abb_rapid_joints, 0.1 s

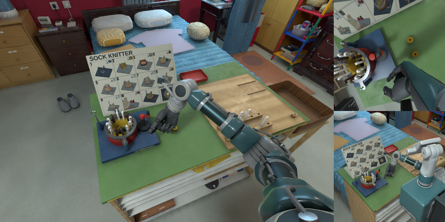R joints 36 39 -33 91 75 -90 88, 520 -108 102, -32 83 -46, 41 -32 -85, 6, tips 15 31 124, 16 61 125, 6 43 74, -10 41 66, -21 39 59. Torso joints 708. Base. Head -20 47. Camera 129 -31 649, 64 -23 -73, -34 -94 0
MoveAbsJ [36.3,38.6,-33.3,91.0,74.8,-89.9,88.3], vmax, fine, tool0;
g_MoveTo 6.5;
Set_thumb [15.3,30.6,123.8];
Set_index [15.8,60.6,125.3];
Set_middle [6.3,43.4,74.2];
Set_ring [-9.9,40.7,65.8];
Set_little [-21.5,39.1,59.3];
Set_torso [708.0];
Set_base [0.0,0.0,0.0];
Set_head [-20.0,47.1];

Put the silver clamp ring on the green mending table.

MoveAbsJ [23.0,40.3,-25.0,101.4,77.0,-78.6,104.6], vmax, fine, tool0;
g_MoveTo 5.4;
Set_thumb [15.2,30.7,123.9];
Set_index [15.8,58.6,124.3];
Set_middle [6.3,43.4,73.2];
Set_ring [-9.9,39.7,65.9];
Set_little [-20.9,39.3,58.6];
Set_base [0.1,-0.1,0.0];
